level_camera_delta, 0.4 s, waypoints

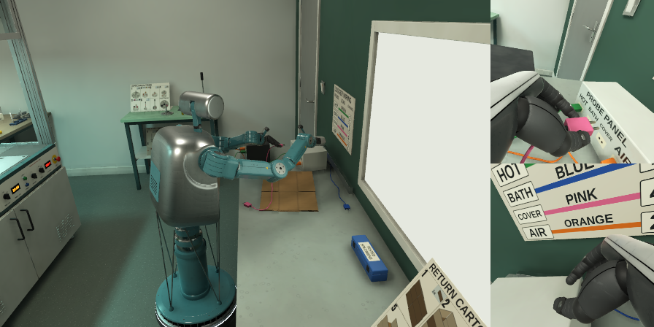R 364 685 1851, -7 53 84, 100 0 9, 13, tips 15 27 124, 15 66 125, 6 44 74. L 161 695 1889, 84 54 9, 11 0 -99, 9, tips 16 -31 124, 15 -65 126, 6 -46 62. Base. Camera 867, -2 39 92, 100 5 0

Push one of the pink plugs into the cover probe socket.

R500500499501500500501t500500500i500500500m500500499 L500500499500500500491t501484495i503517495m500500500 B507512535
